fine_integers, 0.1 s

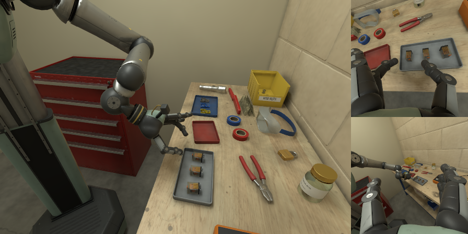R 575 -51 456, -14 99 -7, 97 13 -19, 126, tips 0 -75 145, 23 74 147, 0 74 147, -23 74 147. L 460 477 97, 46 65 -61, 63 -72 -29, 51, tips 0 36 145, 23 -99 132, 0 -33 147, -23 -99 132. Camera 800 240 463, -70 45 -55, 54 84 -1
57455,-5112,45576,-12494,-11933,-9328,12610,0,-7529,14510,2303,7362,14675,0,7362,14675,-2303,7362,14675,45982,47742,9688,-23119,-6890,-9356,5136,0,3579,14517,2303,-9888,13249,0,-3328,14688,-2303,-9886,13250

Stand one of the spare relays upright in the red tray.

57539,-5065,45546,-12492,-11936,-9336,12610,0,-7528,14510,2303,7361,14675,0,7361,14675,-2303,7360,14675,46032,48944,7927,-23174,-6858,-9435,4178,0,3072,14517,2303,-10189,12963,0,-2768,14688,-2303,-10188,12964
